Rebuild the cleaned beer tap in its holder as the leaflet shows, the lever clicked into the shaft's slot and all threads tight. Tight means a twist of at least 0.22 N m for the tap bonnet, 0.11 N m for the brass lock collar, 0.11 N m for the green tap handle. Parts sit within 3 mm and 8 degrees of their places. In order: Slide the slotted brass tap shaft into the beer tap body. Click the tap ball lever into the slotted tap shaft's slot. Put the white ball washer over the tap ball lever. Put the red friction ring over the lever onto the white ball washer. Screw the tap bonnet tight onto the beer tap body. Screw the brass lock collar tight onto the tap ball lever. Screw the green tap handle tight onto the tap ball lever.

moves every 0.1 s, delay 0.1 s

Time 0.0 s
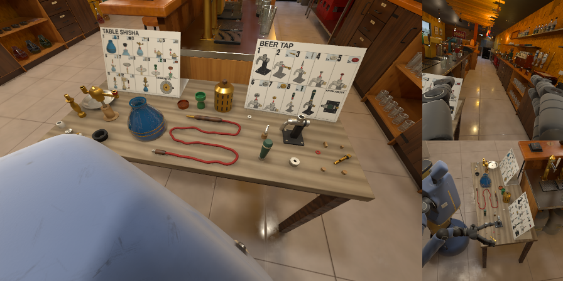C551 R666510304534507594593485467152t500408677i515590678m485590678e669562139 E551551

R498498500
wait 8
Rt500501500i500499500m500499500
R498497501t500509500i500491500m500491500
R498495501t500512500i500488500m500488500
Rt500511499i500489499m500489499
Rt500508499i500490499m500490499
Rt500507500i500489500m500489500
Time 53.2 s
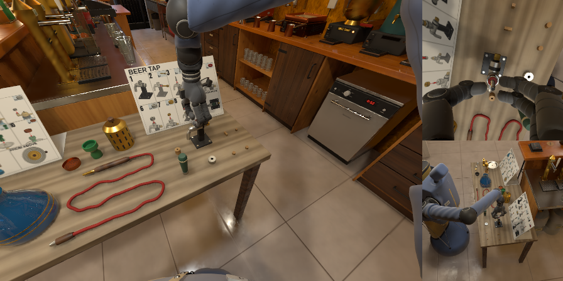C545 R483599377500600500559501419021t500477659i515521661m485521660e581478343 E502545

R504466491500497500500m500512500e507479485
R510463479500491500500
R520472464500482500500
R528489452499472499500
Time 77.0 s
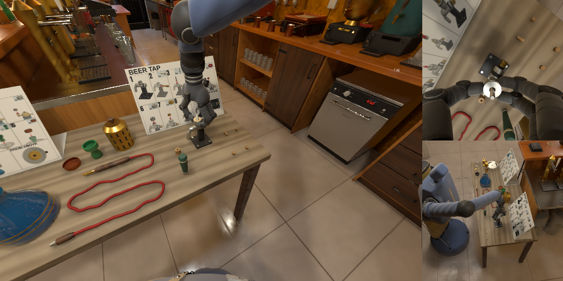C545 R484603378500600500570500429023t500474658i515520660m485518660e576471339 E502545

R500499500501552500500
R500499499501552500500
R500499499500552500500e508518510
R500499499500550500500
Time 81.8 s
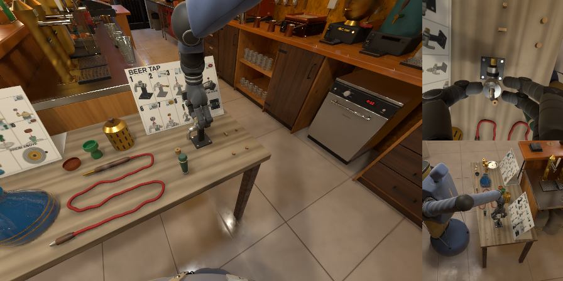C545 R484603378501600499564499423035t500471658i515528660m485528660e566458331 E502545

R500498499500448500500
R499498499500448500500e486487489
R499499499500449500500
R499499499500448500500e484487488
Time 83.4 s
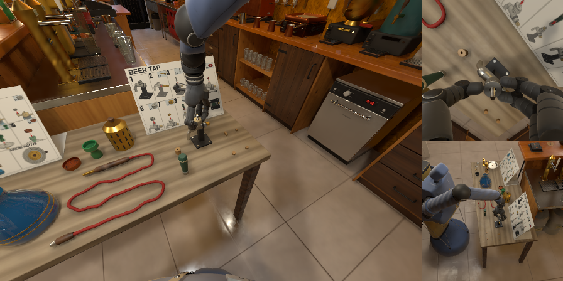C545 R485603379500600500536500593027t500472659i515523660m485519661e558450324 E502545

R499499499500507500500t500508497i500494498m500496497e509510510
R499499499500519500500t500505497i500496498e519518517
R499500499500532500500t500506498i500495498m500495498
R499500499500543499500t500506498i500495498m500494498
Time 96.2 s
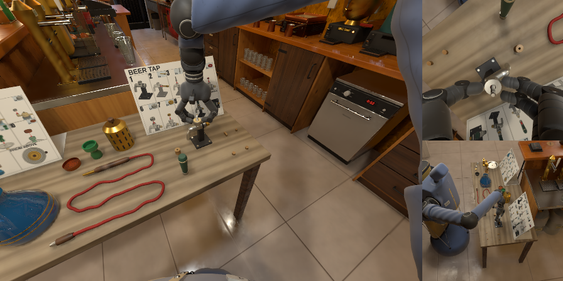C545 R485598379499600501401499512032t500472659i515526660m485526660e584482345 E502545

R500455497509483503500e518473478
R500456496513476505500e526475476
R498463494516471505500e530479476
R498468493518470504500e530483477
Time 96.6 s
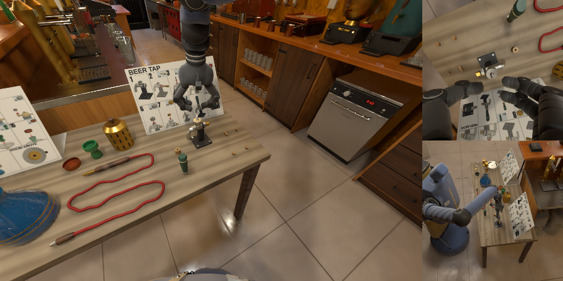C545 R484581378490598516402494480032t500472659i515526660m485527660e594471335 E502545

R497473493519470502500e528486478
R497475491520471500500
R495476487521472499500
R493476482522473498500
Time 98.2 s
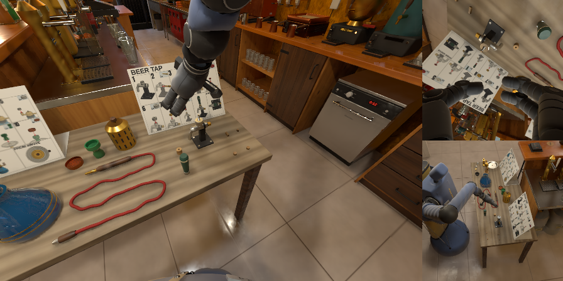C545 R476566362469579553443529423032t500472659i515526660m485527660e601457320 E502545

B500500539
B500500547
B500500556
B500500563
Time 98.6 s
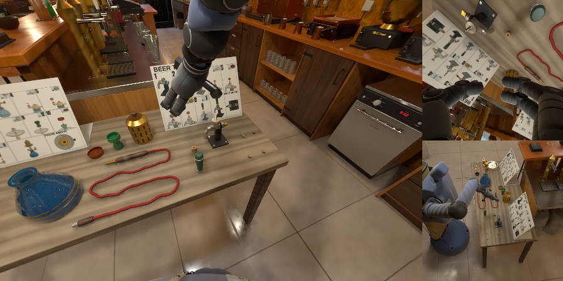C545 R476566362469579553443529423032t500472659i515526660m485527660e601457320 E502545

B500500570
B500500575
B500500580
B500500583
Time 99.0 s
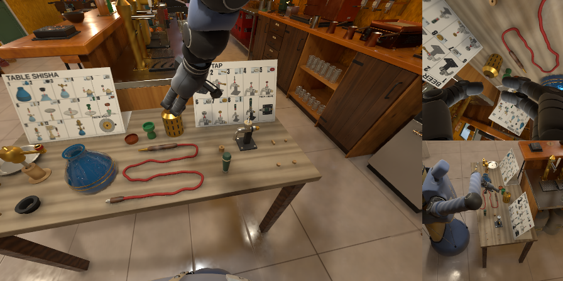C545 R476566362469579553443529423032t500472659i515526660m485527660e601457320 E502545

B500500585
B500500584
B500500585
B500500583
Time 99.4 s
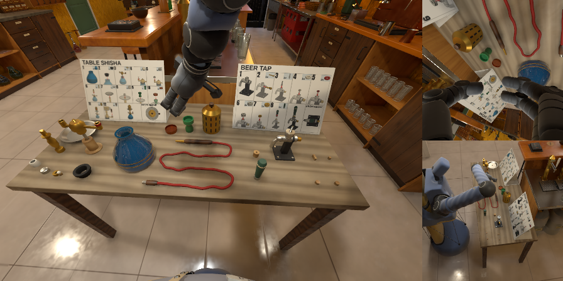C545 R476566362469579553443529423032t500472659i515526660m485527660e601457320 E502545

B500500580
B500500576
B500500571
B500500564
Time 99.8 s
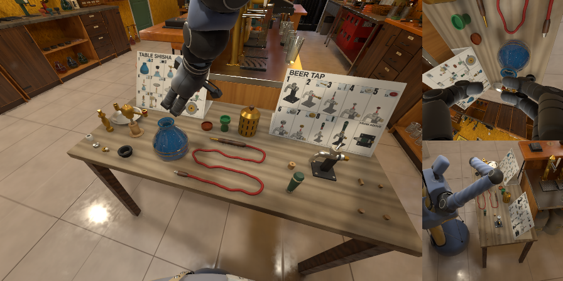C545 R476566362469579553443529423032t500472659i515526660m485527660e601457320 E502545

B500500556
B500500549
B500500540
B500500531
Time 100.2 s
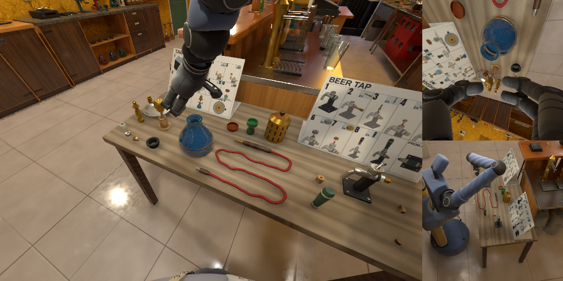C545 R476566362469579553443529424032t500472659i515526660m485527660e602457320 E502545

B500500522
B500500511
hold
hold
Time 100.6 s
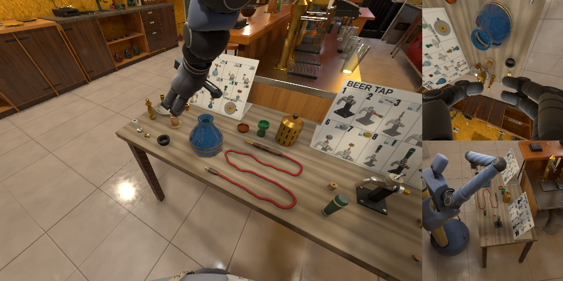C545 R477566362469579553443529424032t500472659i515526660m485527660e602457320 E502545

hold
hold
R491503503497500498500
R483508507493501497500
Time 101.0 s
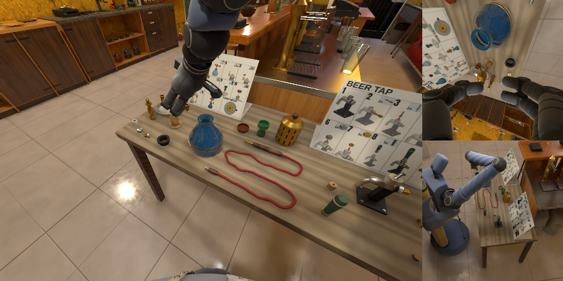C545 R475566362470580552443529423032t500472659i515526660m485527660e600457321 E502545

R472515513487502494500
R464519517482503492500e453510526
R456522520479504491500e440513529
R452525522479506492500e433519531
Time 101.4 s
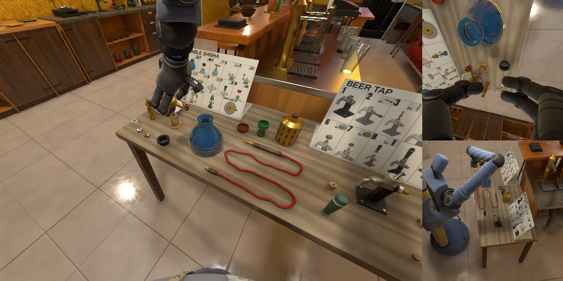C545 R462574369480592532442515420032t500472659i515526660m485527660e581461331 E502545

R450527522484508495500e434524530
R451528522490510498500e439527526
R452528521495512500500e445528522
R451528521498513501500e447529519
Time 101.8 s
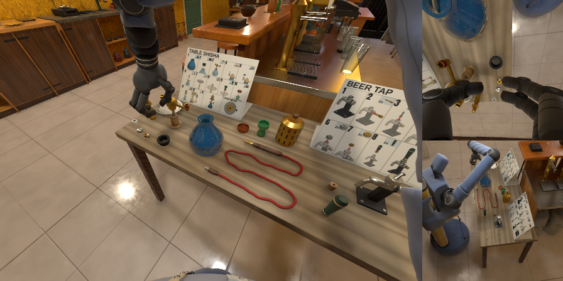C545 R443587378488598516432504427032t500472659i515526660m485527660e555471342 E502545

R451529521498512501500e445530516
R453532521496511499500e442532513
R463540517494509496500e444536511
R475548511492507494500e448540511
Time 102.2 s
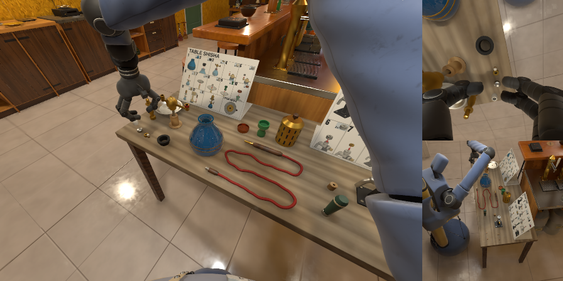C545 R425601387493599510421501438032t500472659i515526660m485527660e531484347 E502545

R487546506492505494500e461537509
R494540503494504496500e472531508
R498529501497502498500e484523506
R500519499499501499500
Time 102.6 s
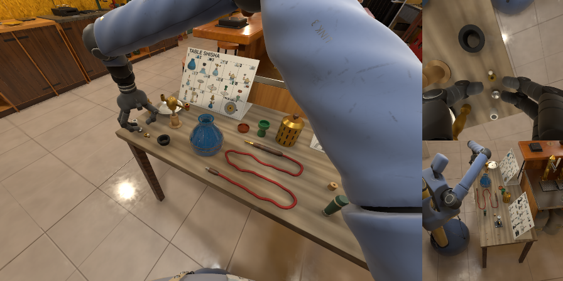C545 R421619388500600500418500443032t500472659i515526660m485527660e519497350 E502545

R501508499
hold
hold
hold
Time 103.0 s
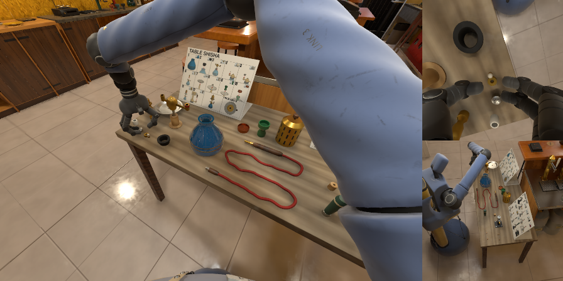C545 R421621388500600500418500443032t500472659i515526660m485527660e518498351 E502545

R498505501500501500500
R497513503500502500500
R497519504500502500500
R498519503
R499516501500501500500
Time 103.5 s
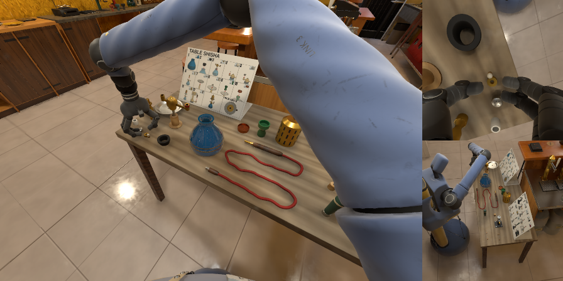C545 R420627390500600500416500445032t500472659i515526660m485527660e516504352 E502545

R500512500
R501507499
R501505499
hold
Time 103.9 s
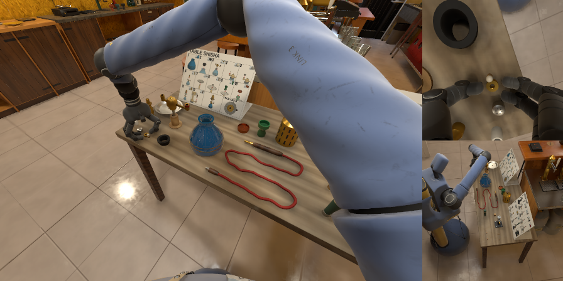C545 R420632390500600499416500446032t500472659i515526660m485526660e516506353 E502545

hold
Ri500501501m500500501
R500501499t500501500
R500500499t500505501i500497501m500497501
R500499499i500496501m500496501
Rt500504500i500495500m500495500
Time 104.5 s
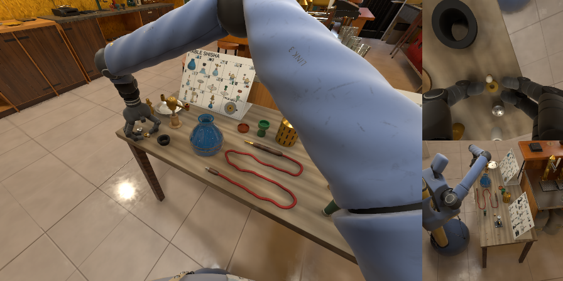C545 R420632390500600500416500446027t500475659i515524660m485524660e516506353 E502545

Rt500503500i500495500m500495500
Rt500503500i500495500m500495500
Ri500495500m500495500
R500499499t500503500i500495500m500495500
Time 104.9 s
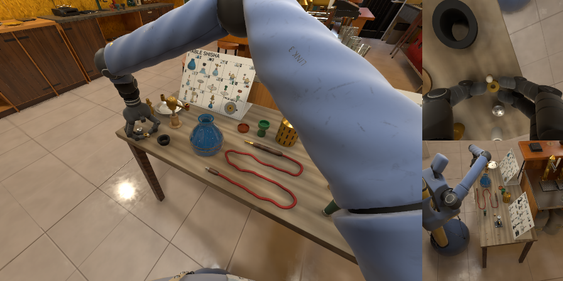C545 R420632390500600500416500446018t500478659i515519660m485519660e516506353 E502545

Rt500499500i500501500m500495500
Ri500501500m500495500
Rm500495500
Rt500499500m500495500
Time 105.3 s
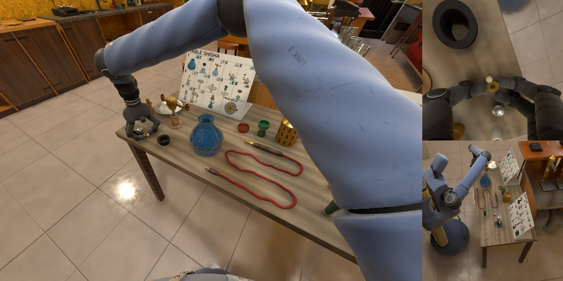C545 R420632390500600500416500446016t500478659i515519660m485513660e516506353 E502545

Rm500495500
Rm500495500
Rt500503499i500499499m500500499
Rt500505498i500497499m500500499
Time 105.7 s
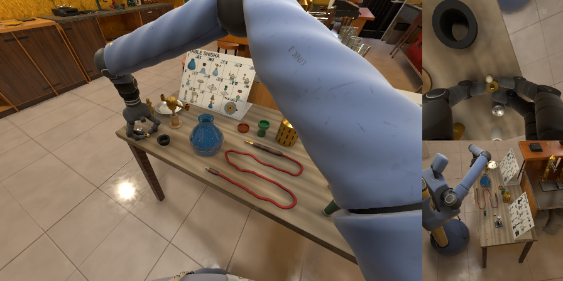C545 R420632390500600500416500446014t500477659i515519660m485509660e516506353 E502545

Ri500498499m500501499
Rt500502500
Rm500499499
hold
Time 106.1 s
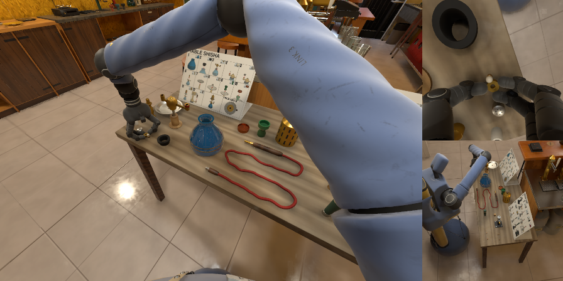C545 R420632390500600500416500446013t500479658i515518660m485510659e516506353 E502545

Rt500503499i500497499m500498499
Rm500498500
hold
hold
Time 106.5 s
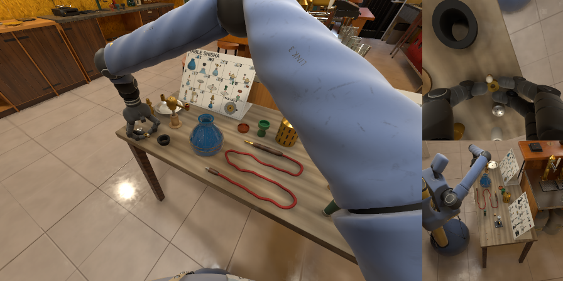C545 R420632390500600500416500446012t500479658i515518660m485509660e516506353 E502545

R499498500
R498497501
R497495501
R497492501
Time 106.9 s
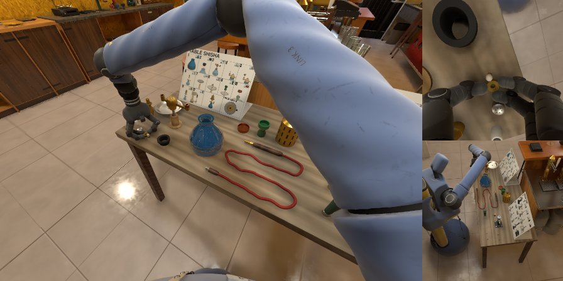C545 R419631391500600500416500446012t500480658i515518660m485509660e515506353 E502545

R498488500
R499482499501499500500
R500471499501496500500
R501459499502492501500
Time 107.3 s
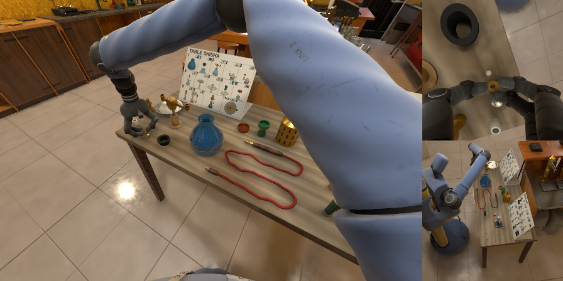C545 R419624391500600500417500444012t500480658i515518660m485509660e515502351 E502545

R503447498504484502500e510460486
R505440497505476502500
R506437495508467502500t500503499i500496499
R508440494510460502500
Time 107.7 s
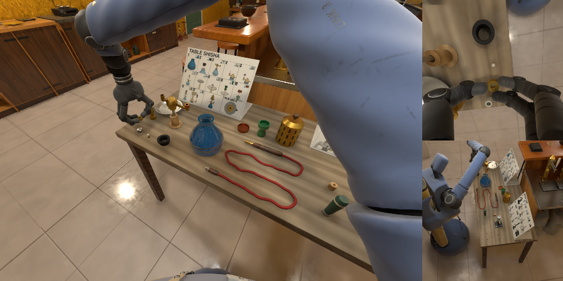C545 R420600390496600508440504420012t500480659i515518660m485509660e522482344 E502545

R511446493512457500500t500504498i500496498m500498499e527449474
R513452493513456499500e527452472
R514458491514456497500e528456471
R516462489514456496500e530460472
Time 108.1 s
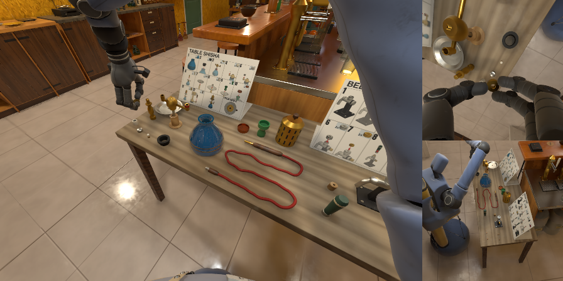C545 R425580388488597522499522402011t500480658i515518660m485509660e534461332 E502545

R519465488515457495500e531462471
R523468487517457493500e533463469
R527473484518458492500e535466467
R531478481518459491500e537469467
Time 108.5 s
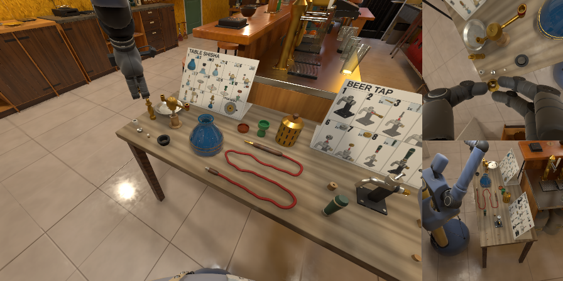C545 R434567383479591535557540428011t500480658i515518660m485509660e547445318 E502545

R538485477519460489500
R544491474520461487500
R550497471520464487500
R553499470518469488500
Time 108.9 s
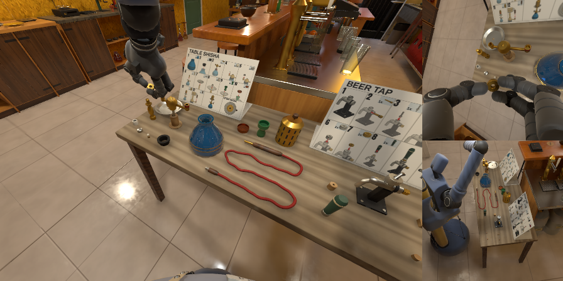C545 R451563373471584547590540484011t500480658i515518660m485509660e565434304 E502545

R549500472514477490500e556500488
R541499476509484492500e550505494
R529500483505490495500
R517500488503494496500
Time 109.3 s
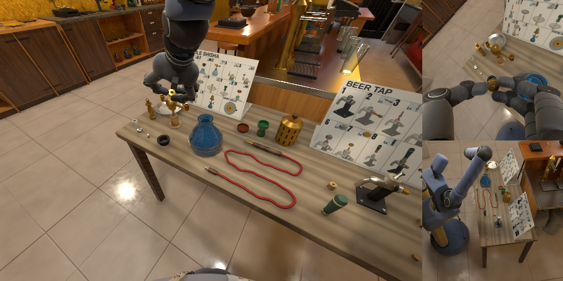C545 R469563363467579552594530514011t500480658i515518660m485509660e584434298 E502545

R507500493
hold
hold
hold
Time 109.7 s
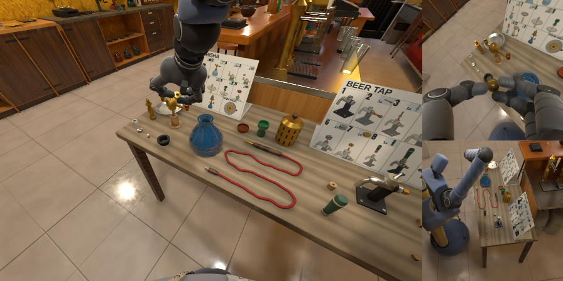C545 R471563361467579552594528517011t500480658i515518660m485509660e586434297 E502545

hold
B500500496
R499498499501500500500 B500500488
B500500477
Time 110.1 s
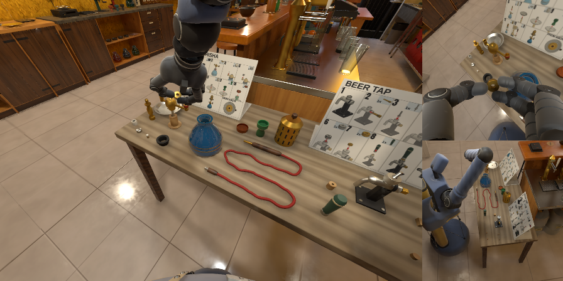C545 R471563361467579552595528516011t500480658i515518660m485509660e586434297 E502545

B500500467
B500500458
B500500450
B500500443
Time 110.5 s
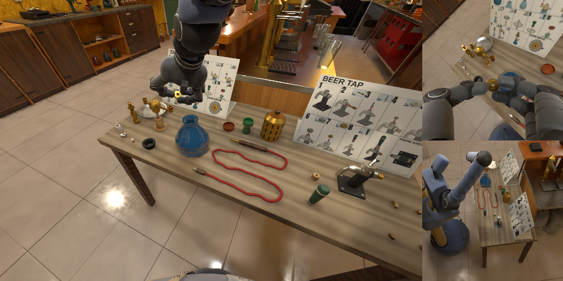C545 R471563361467579552594528517011t500480658i515518660m485509660e586434297 E502545

B500500435
B500500428
B500500423
Rt500503499i500495497 B500500420
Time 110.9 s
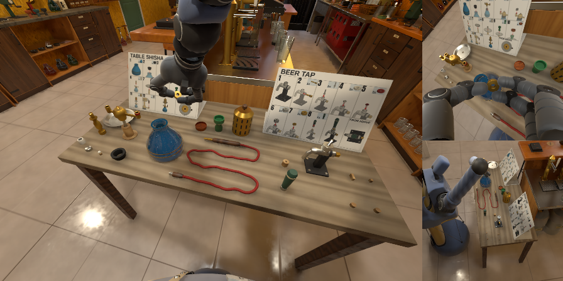C545 R471563361467579552594528517011t500480658i515518660m485509660e586434297 E502545

B500500417
B500500416
Rt500502500i500496498m500499500 B500500415
B500500415
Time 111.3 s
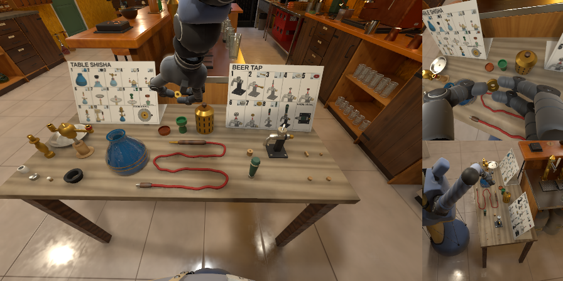C545 R471563361467579552594528517012t500480659i515518660m485509660e586434297 E502545

Rt500502499 B500500417
B500500421
B500500425
B500500430
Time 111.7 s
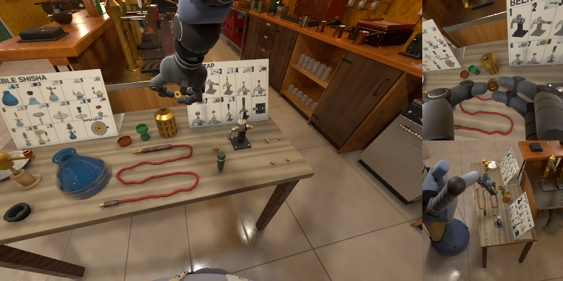C545 R471563362467579552594528517012t500479659i515518660m485509660e586434297 E502545

B500500436
B500500443
B500500451
B500500460
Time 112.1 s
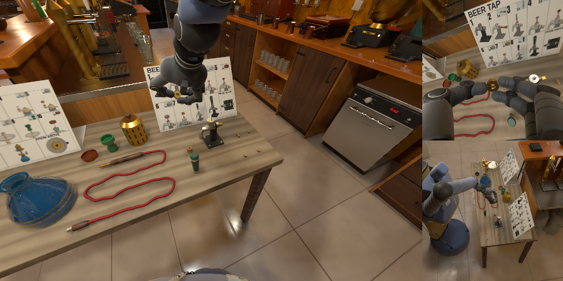C545 R471563362467579552594528517012t500479659i515518660m485509660e586434297 E502545

B500500470
B500500479
B500500489
hold
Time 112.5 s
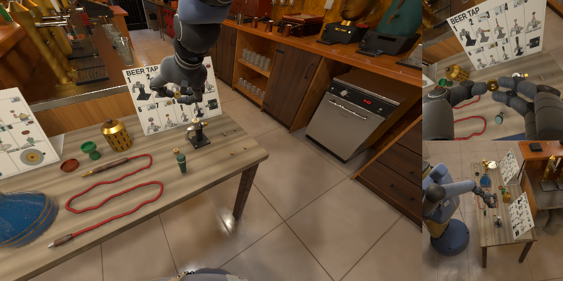C545 R471563362467579552594528517012t500479659i515518660m485509660e586434297 E502545

hold
R500500500500500499500
R503505504499497496500
R506511510498492492500
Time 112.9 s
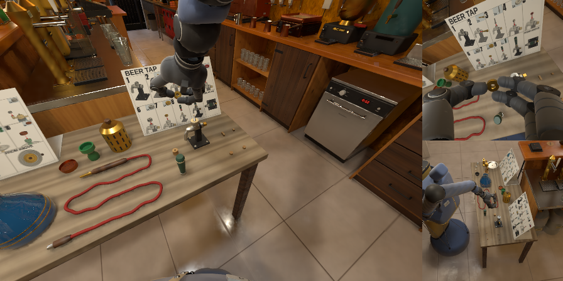C545 R472564362468580551595526518012t500479659i515518660m485509660e586434298 E502545

R508516516495485486500
R509518518492479480500t500503499e491509517
R509517518489473477500e480506516
R508516517487469476500t500504498e470504516
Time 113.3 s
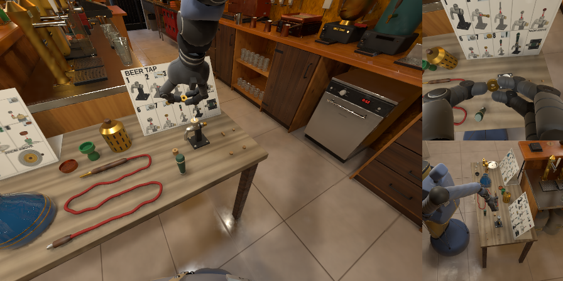C545 R476572369478591534590506543012t500479659i515518660m485509660e582437304 E502545

R508517517485466477500i500495498e462506519
R508519518485466480500
R508523517486471485500e466519530
R507525514488478489500e474523533
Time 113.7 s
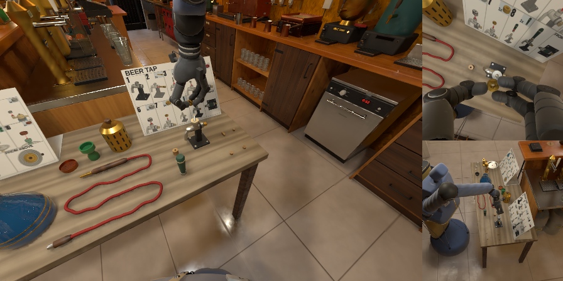C545 R481580376495600507561497579011t500480659i515518660m485509660e568441313 E502545

R505523508492487494500
R501517503497494497500
R499508499t500503499i500496498
Rt500502499
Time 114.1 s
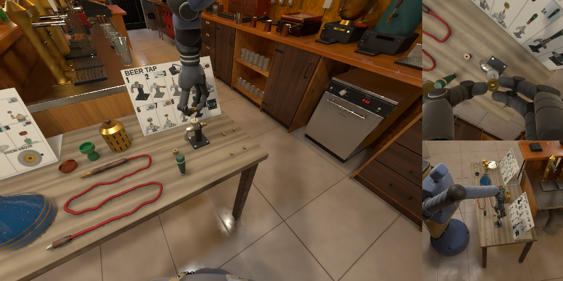C545 R482588378500600500550501586011t500480659i515518660m485509660e563446319 E502545

hold
hold
hold
hold
R500505499
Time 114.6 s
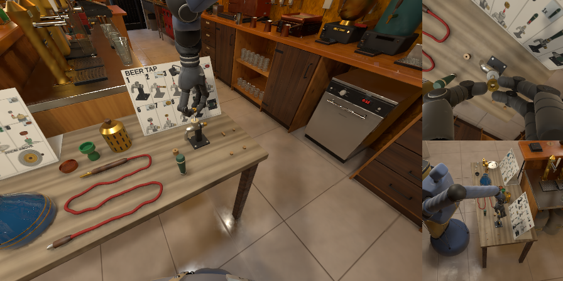C545 R482588378500600500551500586012t500479659i515518660m485509660e563446320 E502545

R500510499
R500512499
R499508499
R499506499
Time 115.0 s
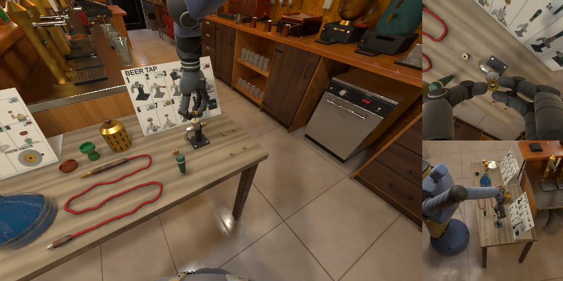C545 R482593378500600500551500586012t500479659i515518660m485509660e562449322 E502545

R499506499
R499508499
R499509499
R499506499
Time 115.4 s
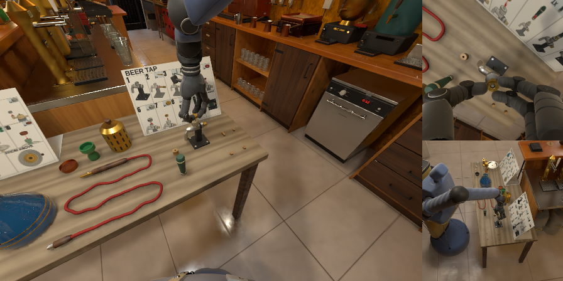C545 R482597378500600500551500586012t500479659i515518660m485509660e562450324 E502545

hold
hold
Rm500501500
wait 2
R499499499500513500500m500499500
R499499498500527500500
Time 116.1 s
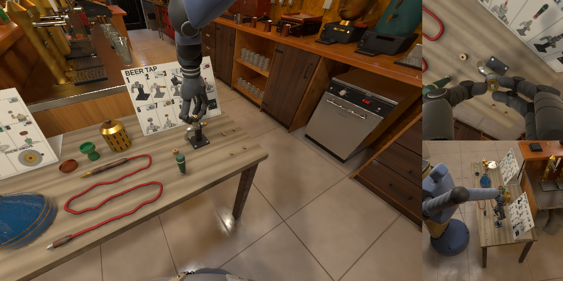C545 R482597378500600500552500585012t500479659i515518660m485510660e563451325 E502545

R499500498500540500500e509512511
R498500499501548500500t500504499m500499499
R498499499501552499500i500496498
R498499499500552500500
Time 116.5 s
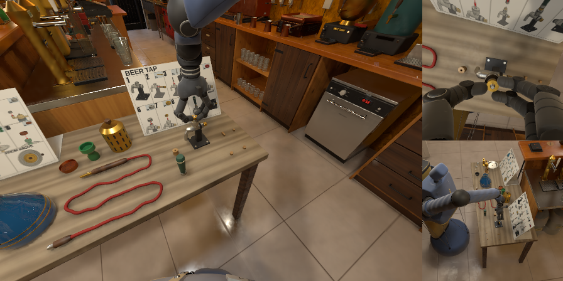C545 R482597378500600500591500541012t500479659i515517660m485509660e567456329 E502545

R498500500500552500500t500504498e510518514
R498500500500552500500
R498499500500552500500
R499500501500553500500e509517513
